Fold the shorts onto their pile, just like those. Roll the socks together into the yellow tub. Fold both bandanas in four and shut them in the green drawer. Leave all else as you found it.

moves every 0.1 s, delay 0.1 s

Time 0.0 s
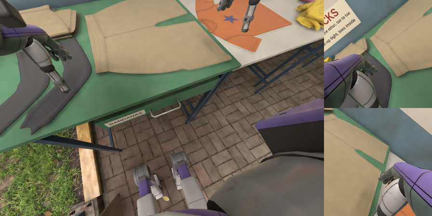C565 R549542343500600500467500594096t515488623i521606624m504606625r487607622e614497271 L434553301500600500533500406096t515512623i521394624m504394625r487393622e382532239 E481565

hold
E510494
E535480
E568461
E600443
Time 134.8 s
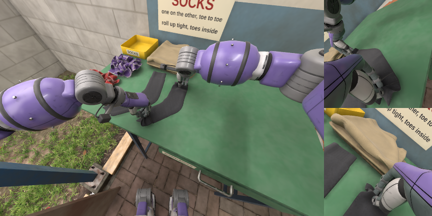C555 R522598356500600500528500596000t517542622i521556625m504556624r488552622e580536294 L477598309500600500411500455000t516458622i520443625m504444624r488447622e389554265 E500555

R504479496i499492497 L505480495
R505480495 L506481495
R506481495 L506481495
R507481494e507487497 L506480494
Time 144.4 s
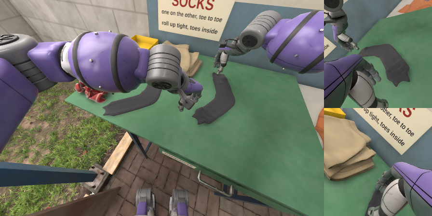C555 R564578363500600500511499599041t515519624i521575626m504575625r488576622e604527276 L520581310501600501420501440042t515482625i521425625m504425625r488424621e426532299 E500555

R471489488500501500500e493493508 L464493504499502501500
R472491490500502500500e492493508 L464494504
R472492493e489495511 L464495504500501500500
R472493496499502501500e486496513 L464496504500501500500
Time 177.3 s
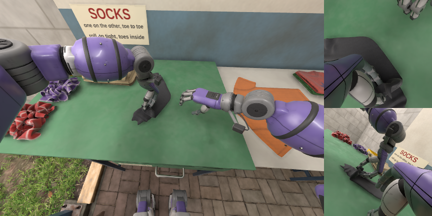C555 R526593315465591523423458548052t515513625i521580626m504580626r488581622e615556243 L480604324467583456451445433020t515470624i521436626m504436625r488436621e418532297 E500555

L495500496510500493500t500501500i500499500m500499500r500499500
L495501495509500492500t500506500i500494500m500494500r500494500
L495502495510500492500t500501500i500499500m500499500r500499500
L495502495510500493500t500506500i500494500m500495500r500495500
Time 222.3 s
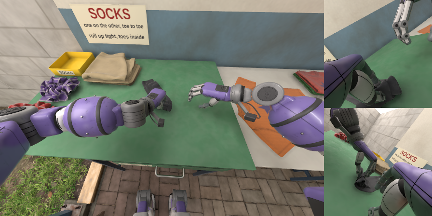C555 R535593322463591520420458543041t515519624i521575625m504575625r487576622e612564242 L499604328521594527467533411006t514468626i519447626m504448626r487452622e406563279 E500555

L500492502486494496500
L499492502485493496500i501517493
L499494502485494497500
L500496503486495499500
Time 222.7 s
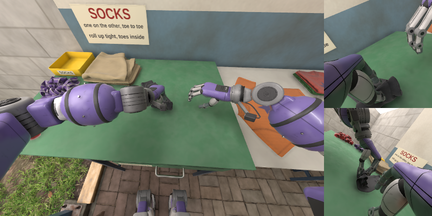C555 R535593322463591520420458543041t515519624i521575625m504575625r487576622e612564242 L499601328525597508478514404006t515469626i525448626m504448626r487452622e407558282 E500555

L501496505487496502500t502468488m501510495
L501497507486496503500
L501498508486496503500e512487514
L500498510486497503500
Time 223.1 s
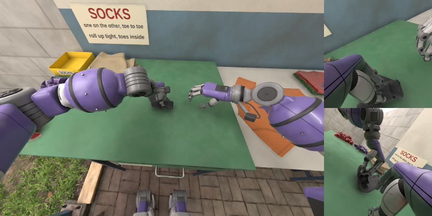C555 R535593322463591520420458543041t515519624i521575625m504575625r487576622e612564242 L499599330523597489484493402005t515470626i527451625m505448626r487452622e411555287 E500555

L501498511486497503500
L501499511486497503500i493512495
L500500510486497503500
L500500510486496504500
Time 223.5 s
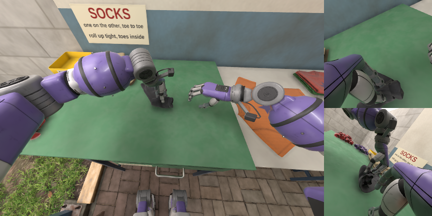C555 R535593322463591520420458543041t515519624i521575625m504575625r487576622e612564242 L499599333519593469489471405005t515470626i526450626m505449626r487452622e417550292 E500555

L501502510487496504500i494514494
L500503510487497504500
L499504510487497504500t504467488
L499506510487497504500
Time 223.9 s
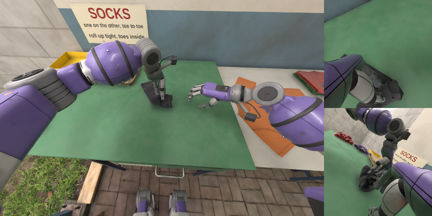C555 R535593322463591520420458543041t515519624i521575625m504575625r487576622e612564242 L499599337516586451496451413005t513470626i521450626m505449626r487452622e426548296 E500555

L500507511488497504500
L500508512487497504500
L499508510488497504500
L499505506493498502500
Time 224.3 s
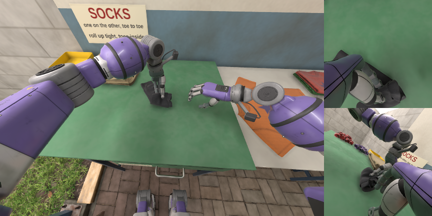C555 R535593322463591520420458543041t515519624i521575625m504575625r487576622e612564242 L499602341514575436503435424005t513470626i521450625m505449626r487452622e437547299 E500555

L499502502498499501500
hold
hold
hold
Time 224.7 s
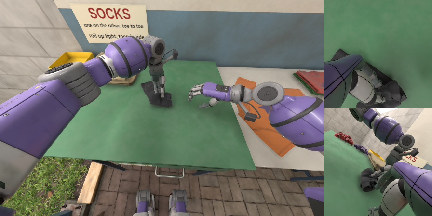C555 R535593322463591520420458543041t515519624i521575625m504575625r487576622e612564242 L499603342514573433505432427005t513470626i521451625m505449626r487452622e442547300 E500555

hold
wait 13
L498498502501495499500
L496496504503490499500
L495496505504489499500
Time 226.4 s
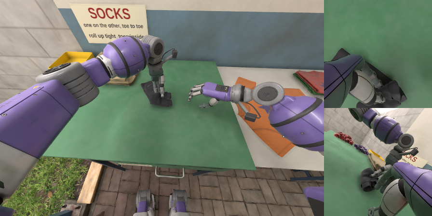C555 R535593322463591520420458543041t515519624i521575625m504575625r487576622e612564242 L498602342518574435508433426005t513470626i521451625m505449626r487452622e441547300 E500555

L495497504504489499500
L495498504504489498500e485499497
L495499504504489499500
L495500504503489501500
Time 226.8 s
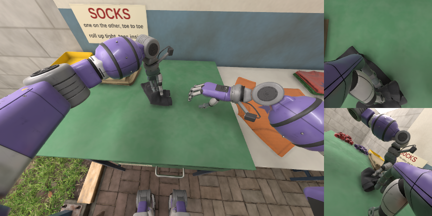C555 R535593322463591520420458543041t515519624i521575625m504575625r487576622e612564242 L496602345530577444520438424005t512470626i521450625m505449626r487452622e434547299 E500555

L496501504501489503500
L495502504499489504500
R500500500 L495503504499489504500
L495504504500489504500
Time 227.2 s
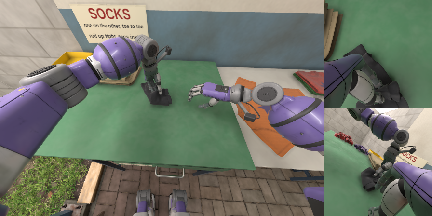C555 R535593322463591520420458543041t515519624i521575625m504575625r487576622e612564242 L494602347535579450535440428005t511470626i521450625m505449626r487452622e433547299 E500555

L495504503500490504500
L497502502499494503500
hold
hold
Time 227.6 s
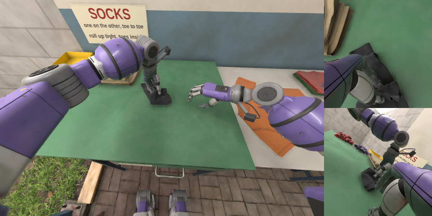C555 R535593322463591520420458543041t515519624i521575625m504575625r487576622e612564242 L493604348537581454546441433005t511470626i521450625m505449626r487452622e434547299 E500555

hold
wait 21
L498500503503501504500t506469489i499513494m500508496r500501499
L497499506507503509500t505476493i499507497m500504497r500498500
L498498506509503509500t504491497i499494500m500494499r500490500
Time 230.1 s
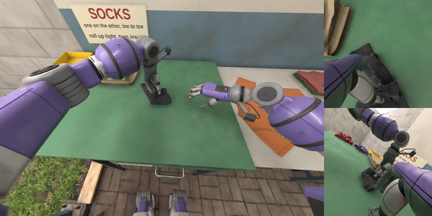C555 R535593322463591520420458543041t515519624i521575625m504575625r487576622e612564242 L493604349534582455546443432005t511470626i523450625m504449626r487451622e434547299 E500555

L498499505509502507500t503491499i498496500m500498499r500495499
L497500504510501507500t504497498i499492499m500495499r501491499
L498500502510501507500t503496499i499497499m500498499r500497499
L499500500510502507500t503502498i498492498m500493499r500493500e496495501
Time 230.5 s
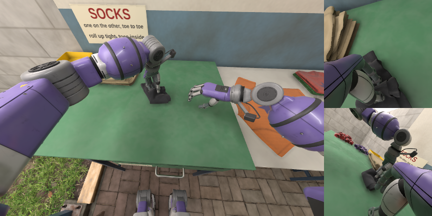C555 R535593322463591520420458543041t515519624i521575625m504575625r487576622e612564242 L491604351522591466550459423010t513467625i522442626m504442626r487443622e435545300 E500555

L500500499510502506500t502500499i499496499m500497499r500498500
L500500498510502506500t501507499i499492499m500492499r500494500
L501500497510502506500i500497500m500497500r500496500
L501499495510503506500t500511500i501494501m500493501r500491500
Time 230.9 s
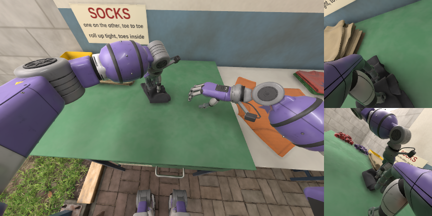C555 R535593322463591520420458543041t515519624i521575625m504575625r487576622e612564242 L491603352512597480551477417019t516468624i520434624m504435625r487437621e433544300 E500555

L501496494510503506500t499506501i501497501m500497501r500495500
L502493494511503506500t499508501i501493501m500492501r500491500
L502491493510504506500t499502500i500497500m500497500r500497500
L502492493510504506500t499506500i500493500m500493500r500493500
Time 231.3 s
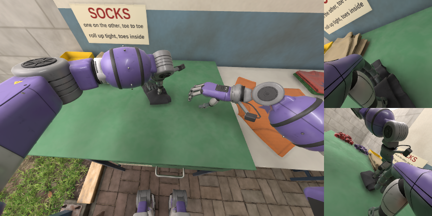C555 R535593322463591520420458543041t515519624i521575625m504575625r487576622e612564242 L491602350503600496548495413036t516479624i521428625m504428626r487428621e432543300 E500555

L502493493510504505500t500501500i500499500m500499500r500499500
L503495490508505504500t500506500i500495500m500494500r500494500
L503498488505504503500t500502500i500499500m500499500r500498500e499497500
L505500484504504502500t500507500i500493500m500493500r500493500e500498500
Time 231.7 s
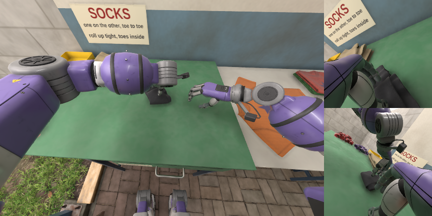C555 R535593322463591520420458543041t515519624i521575625m504575625r487576622e612564242 L491598347496599511542512410045t515483624i521423626m504423626r487423622e431542300 E500555

L506500482504504502500t500511500i500489500m500490500r500490500e501500500
L504501488502503501500t500512500i500489500m500489500r500489500
hold
Lt500503500
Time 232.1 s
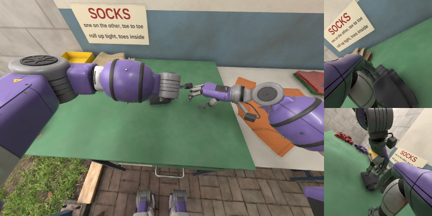C555 R535593322463591520420458543041t515519624i521575625m504575625r487576622e612564242 L493598341494598517536518409067t515494624i521412626m504412626r487412622e432542300 E500555

hold
R501500501 L500500499t500501500i500498500m500498500r500499500
R504500509500498500500 L502502496501500501500
R507499517500496499500 L503504494503501501500t500502500i500498500r500498500
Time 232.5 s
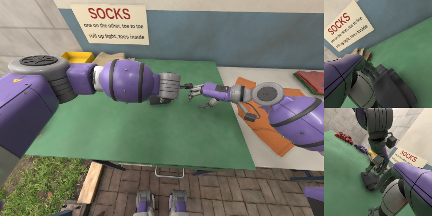C555 R535593322463591520420458543041t515519624i521575625m504575625r487576622e612564242 L493599341494598516536517408073t515497624i521409626m504409626r487409622e432542300 E500555

R508498520499496499500 L504506494503501501500
R509498520499496499500 L503506494503501501500
R509499521500496499500 L502506495502501501500
R508499521500496499500 L500507498t500499500
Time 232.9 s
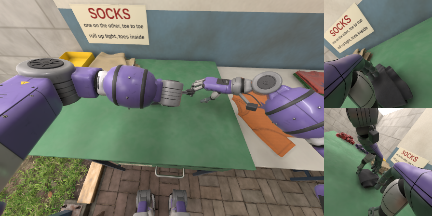C555 R539592330463591517417459539041t515519624i521575625m504575625r487576622e608567249 L495601338493598521535522409077t515499624i521408626m504408626r487407622e433544300 E500555

R508498521500497499500 L500508499500501500500
R509498520500497499500 L500508499i500499500r500501500
R509499520500496499500 L500508499i500501500
R509499521500496499500 L500507499
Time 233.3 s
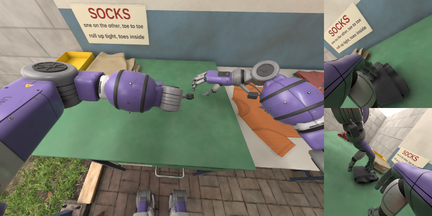C555 R542592339463592515415460534041t515519624i521575625m504575625r487576622e603567257 L495604337492597521534523409076t515499624i521407626m504408626r487407622e433546299 E500555

R508498521499496499500 L500506500500501500500
R508498520499496499500 L500504500t500497500i500502500m500502500r500503500
R509498521500496499500 L499503501501500500500i500501500m500500499r500505500
R509499521500497499500 L499501502502500501500t501491500i500504500m500502499r500505500
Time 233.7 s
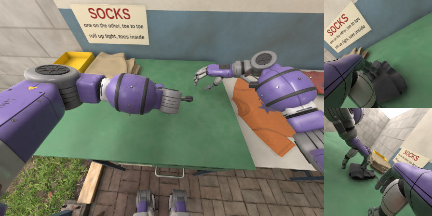C555 R546591348463592512412461528041t515519624i521575625m504575625r487576622e598566267 L495606337492597521533523408075t515498624i521409626m504408626r487408622e433547299 E500555

R509498521500497498500 L499501503503500501500t500496500i500504500m500504500
R508498519500496498500 L500500504503499501500t500495500i500504500m500505500r500505500
R504499512 L499501503503499501500t500496500i500504500m500505500
L499501503503500501500t500496500i500504500m500505500r500505500
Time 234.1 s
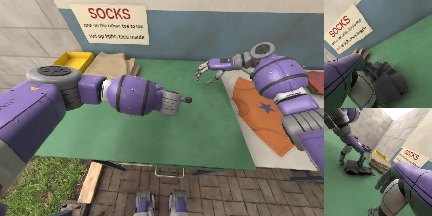C555 R550590357464593509410463523041t515519624i521575625m504575625r487576622e591562278 L494607339491596525533527409064t515491624i521413626m504412625r487414622e434548299 E500555

L499500503503500501500t500496500i500504500m500505500r500505500
L499499503503499501500t500496500i500505500m500505500r500505500
L499500503503499501500t500496500i500505500m500505500r500505500e505497502
L499500503503500501500t500496500i500505500m500505500r500505500e504497502
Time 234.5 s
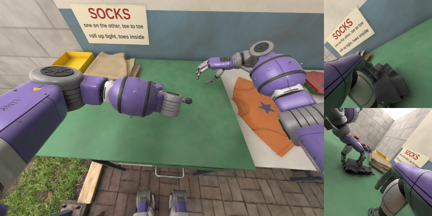C555 R550590358464593509410463523041t515519624i521575625m504575625r487576622e590561279 L494607340489595529533531411053t515486624i521418626m504418625r487421622e435548299 E500555

L499500503503500501500t500496500i500505500m500505500r500505500
L499500503502499501500t500496500i500505500m500505500r500505500
L499499503502499501500t500496500i500505500m500505500r500505500
L499499503502500501500t500494500i500506500m500505500r500505500
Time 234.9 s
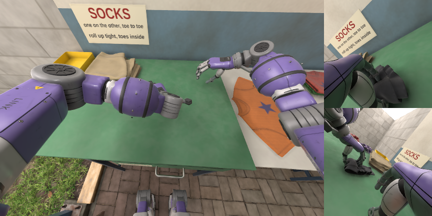C555 R550590358464593509410463523041t515519624i521575625m504575625r487576622e590561279 L493607341488594533533535413042t515482624i521425626m504425625r487427622e436547299 E500555

L499500503502500501500t500496500i500506500m500505500r500504500
L499500503502499501500t500494500i500506500m500505500r500505500
L499499502502499501500i500506500m500505500r500504500
L499499502502500501500t500493500i500506500m500505500r500505500
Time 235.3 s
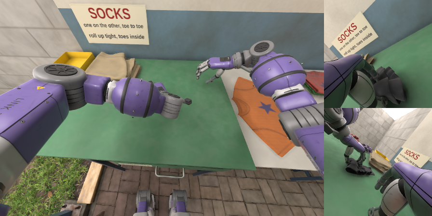C555 R550590358464593509410463523041t515519624i521575625m504575625r487576622e590561279 L493606343486592536534539414030t515477625i521432626m504431625r487433622e437548299 E500555

L499499503503500501500i500506500m500505500r500504500
L499499503t500495500i500507500m500505500r500505500
L499500503502500501500t500494500m500505500r500505500
L499499503502500501500t500494500i500507499m500505500r500505500
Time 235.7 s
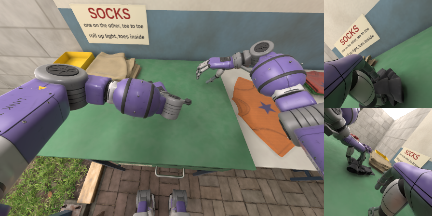C555 R550590358464593509410463523041t515519624i521575625m504575625r487576622e590561279 L492606344485591539533542415019t515472625i521438626m504437625r487439622e437548299 E500555

L499499502502500501500t500492499i500509499m500506500r500506500
L499499502502499500500t500493499m500506499r500506500
L499500502502499500500t500496499i499509499m500507499r500506500
Li499504499m500507499r500507499
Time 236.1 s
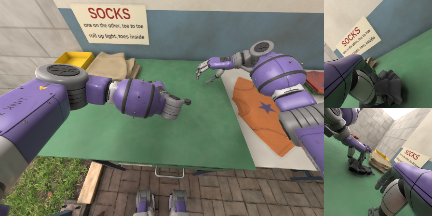C555 R550590358464593509410463523041t515519624i521575625m504575625r487576622e590561279 L492605345483589542533545417012t515470626i522443627m504442626r487445622e438548299 E500555

Lm500507499r500506499
Lm500507499
Lm500507499
Lt500487497i500508498m501504498
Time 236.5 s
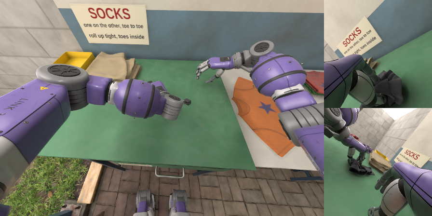C555 R550590358464593509410463523041t515519624i521575625m504575625r487576622e590561279 L492605345483589542533546418012t515472626i521444627m503447627r487451622e438548299 E500555

Lt501478494i499513496m501506496
Lt502470490i499517493m501509495
Lt502470489i498517493
hold
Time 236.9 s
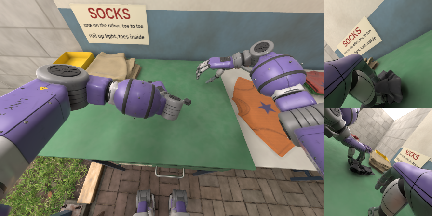C555 R550590358464593509410463523041t515519624i521575625m504575625r487576622e590561279 L492605345483589542533546418008t515470626i522447626m503447627r487451622e438548299 E500555

hold
hold
Li502518493
hold
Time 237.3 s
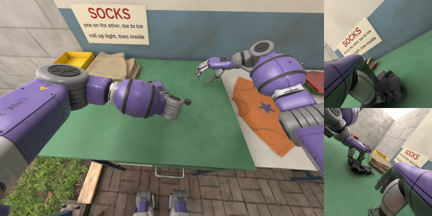C555 R550590358464593509410463523041t515519624i521575625m504575625r487576622e590561279 L492605345483589542533546417007t514469625i518446626m503447627r487451622e438548299 E500555

Lt503471490
Lm502511495
Lt501469489
hold
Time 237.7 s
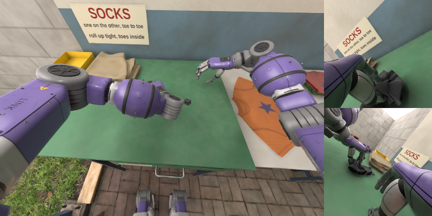C555 R550590358464593509410463523041t515519624i521575625m504575625r487576622e590561279 L492605345483589542533546418007t517470626i528449626m504447627r487451622e438548299 E500555

Lt501469489i491515494m500512494
L500500500499501500500
L500496501495500498500i494518493
L499493502491499496500i499519492
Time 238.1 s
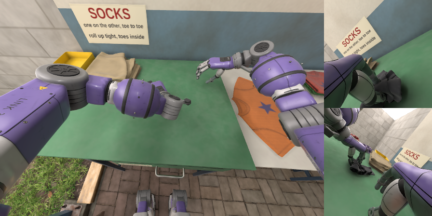C555 R550590358464593509410463523041t515519624i521575625m504575625r487576622e590561279 L492605345484590541533544417007t515469626i519447626m505447627r487451622e437548299 E500555

L499492503488499495500
L499491503488499495500
L498492504488499495500e493489501
L499493504488499495500
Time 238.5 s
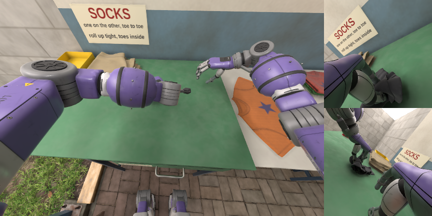C555 R550590358464593509410463523041t515519624i521575625m504575625r487576622e590561279 L492602346490596525537527411007t515469626i519447626m505448627r487451622e434545299 E500555

L498493504489499495500
L498495504489499495500
L497496505487498495500
L497497506487498494500
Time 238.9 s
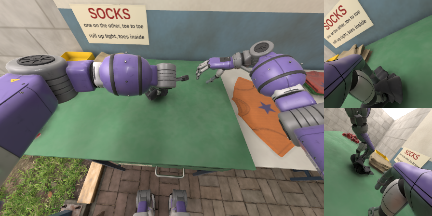C555 R550590358464593509410463523041t515519624i521575625m504575625r487576622e590561279 L491600347497600507540508409007t515469626i519447626m505448627r487451622e431542300 E500555

L496497507487498493500
L496497508486498493500
L496497508487499494500
R501500500 L495498509487499494500
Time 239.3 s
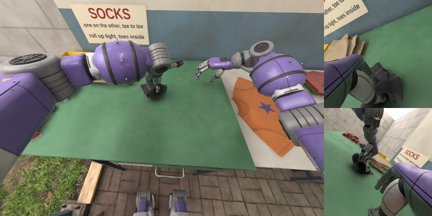C555 R550590358464593509410463523041t515519624i521575625m504575625r487576622e590561279 L490598349507599487543485411007t515469626i519447626m505448627r487451622e430541299 E500555

L495499509487498493500
L495500509487498493500e505497502
L495501508487499494500
L495501508488499494500
